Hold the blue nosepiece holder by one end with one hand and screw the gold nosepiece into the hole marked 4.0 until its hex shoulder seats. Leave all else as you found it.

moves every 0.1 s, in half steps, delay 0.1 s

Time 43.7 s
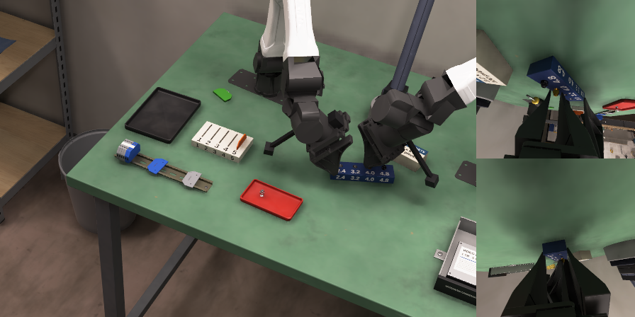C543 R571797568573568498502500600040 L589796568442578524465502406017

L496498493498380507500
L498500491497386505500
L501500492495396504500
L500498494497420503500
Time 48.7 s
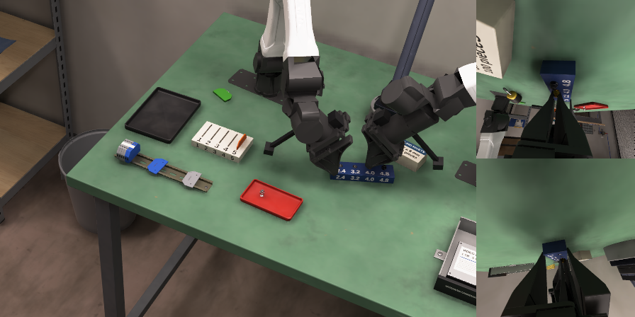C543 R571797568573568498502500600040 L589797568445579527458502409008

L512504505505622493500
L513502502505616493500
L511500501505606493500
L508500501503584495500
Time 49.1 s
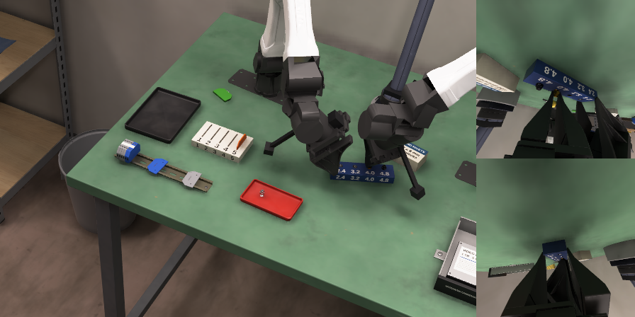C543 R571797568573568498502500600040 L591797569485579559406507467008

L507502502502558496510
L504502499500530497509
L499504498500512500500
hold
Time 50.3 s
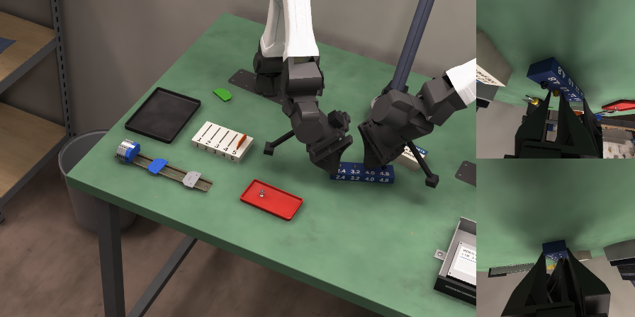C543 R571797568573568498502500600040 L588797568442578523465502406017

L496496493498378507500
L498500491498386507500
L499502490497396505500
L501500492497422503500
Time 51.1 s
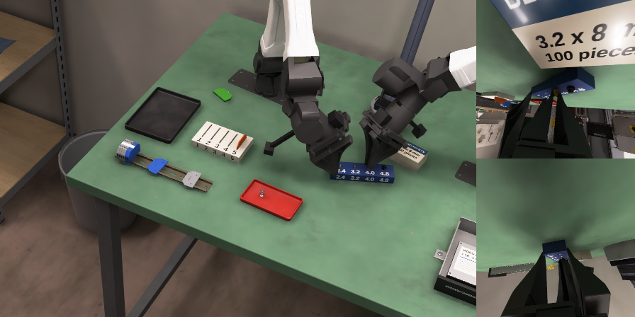C543 R571797568573568498502500600040 L588796566444574464554500416008

hold
hold
L503504503503532497500
L502506506505568496500
L503506510503600495500
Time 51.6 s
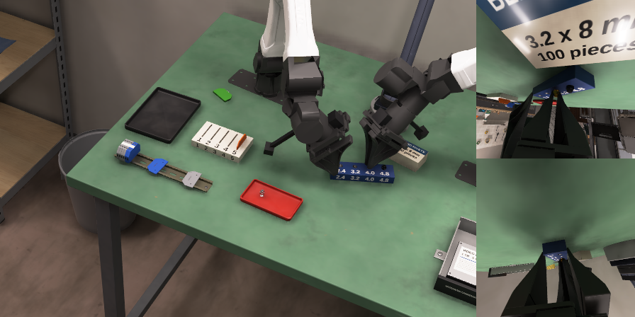C543 R571797568573568498502500600040 L588796566439576477536501407008

L503506510502612493500
L505508509504620492500
L508508509504626492500
L510506505504624492500
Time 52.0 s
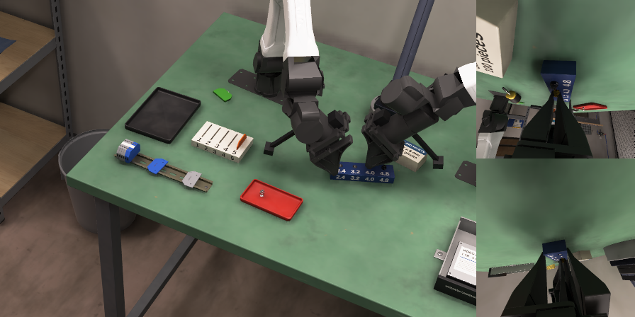C543 R571797568573568498502500600040 L589797568445579527460503409008

L511504504505626493500
L511502501503618495500
L510500499505606496500
L509500498503584495500
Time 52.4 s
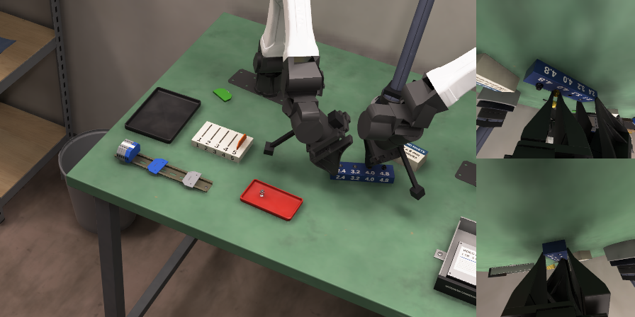C543 R571797568573568498502500600040 L591797569485579559406507467008

L506502500502558496510
L503502497499530498509
hold
hold
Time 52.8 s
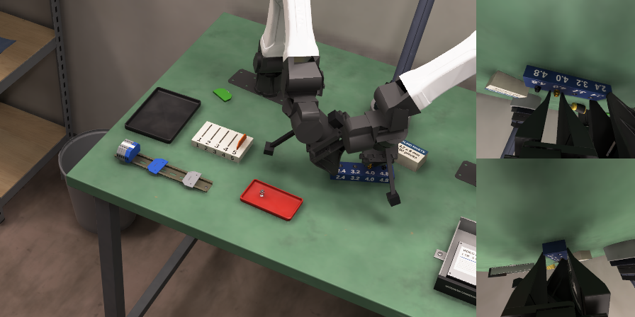C543 R571797568573568498502500600040 L592797569502579561401509493017

L496504498500496500500
L493502501500466503500
L491502502497432505500
L490502501495402507500
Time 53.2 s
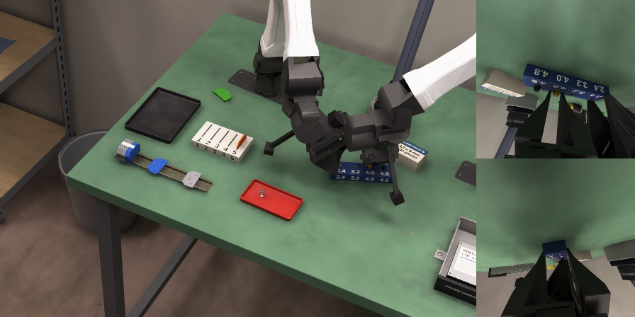C543 R571797568573568498502500600040 L591797569482579558407507463017

L489500496495384507500
L489498496496378508500
L490498498496378508500
L493498495498378507500
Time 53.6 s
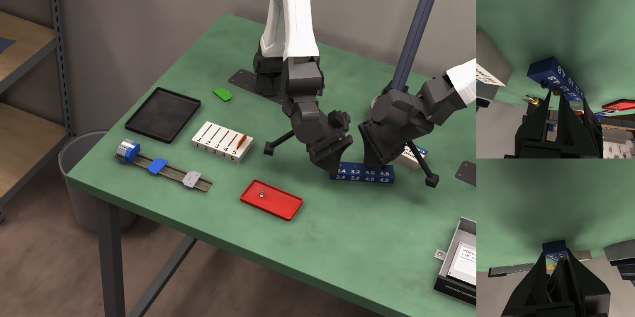C543 R571797568573568498502500600040 L588797569442578523465502406017

L496498493498380507500
L498498491497386505500
L499498493497398505500
L500498494495420504500
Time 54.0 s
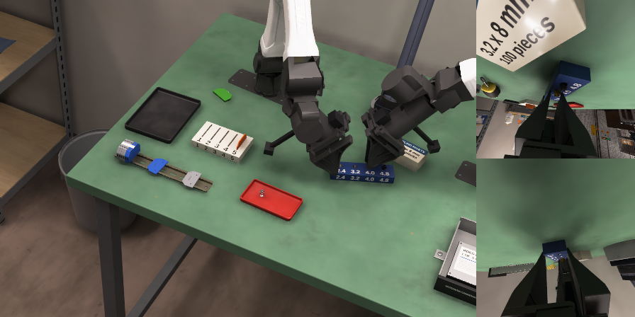C543 R571797568573568498502500600040 L588796567438576480531501405017

L500500494497444503482
L500502497498470501500
hold
hold
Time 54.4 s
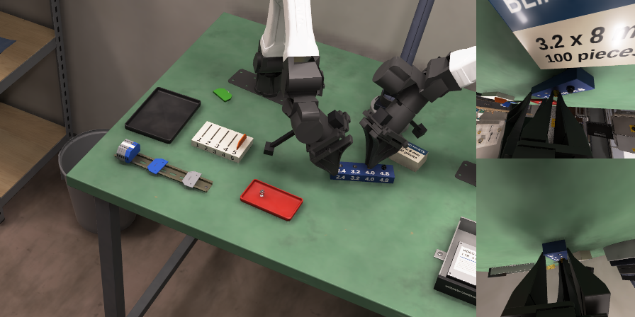C543 R571797568573568498502500600040 L588796566444575464554500416009

hold
hold
L500504503503534497500
L500506506505568496500
L501508510505600496500
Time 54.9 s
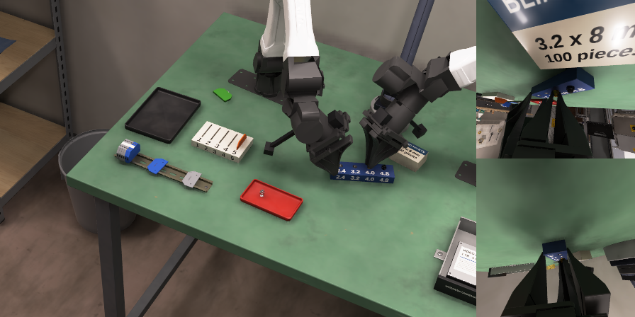C543 R571797568573568498502500600040 L588796566441576472542500409008

L502506509503612495500
L505508509505620493500
L506508508505622493500
L509506508504624492500
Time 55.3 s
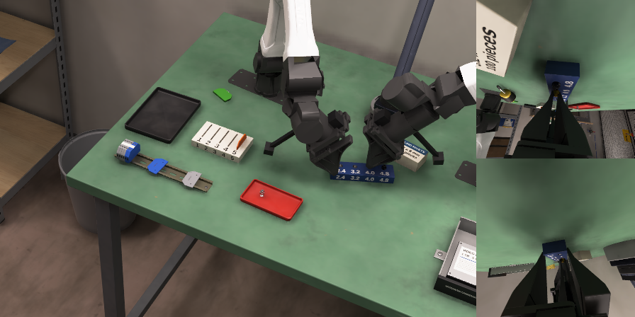C543 R571797568573568498502500600040 L589797568442579521469502405008

L511504507505624493500
L510502502505614493500
L511500501505606493500
L508500501503582495500
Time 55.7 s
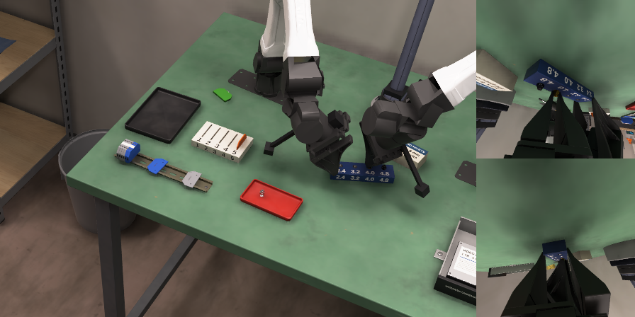C543 R571797568573568498502500600040 L591797569484580559406507466008

L506502500502560496510
L504502499502530499509
L502504499502512499500
hold
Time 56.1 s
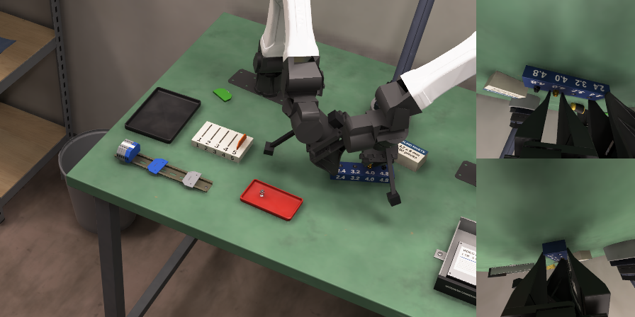C543 R571797568573568498502500600040 L592797569502579562401508492017

L498504501499496498500
L496504501498466501500
L492502499498430504500
L490502501495402507500
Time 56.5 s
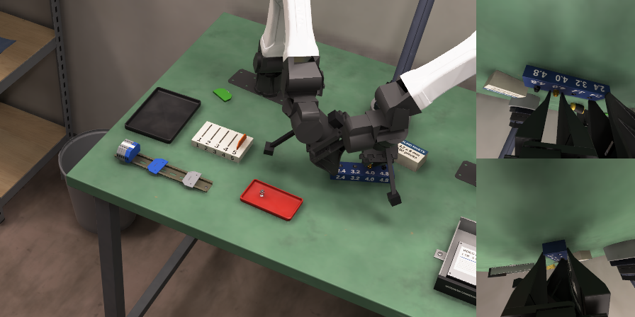C543 R571797568573568498502500600040 L591797569493579561403508478017

L490502498495386507500
L490500495495378507500
L490498495496378508500
L492496494498378507500
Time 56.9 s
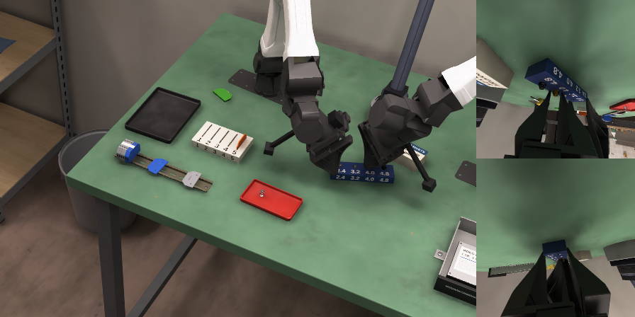C543 R571797568573568498502500600040 L589797568449579534447503415017

L495496491498380507500
L498498491497386505500
L502500493497398505500
L500500494497422503500
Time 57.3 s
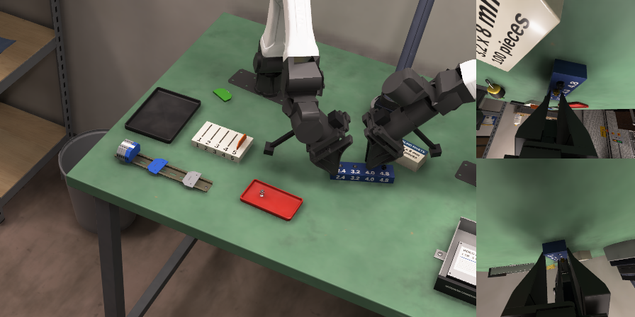C543 R571797568573568498502500600040 L588796567438576480532501405017

L499500496497446503482
L500502497498470501500
hold
hold
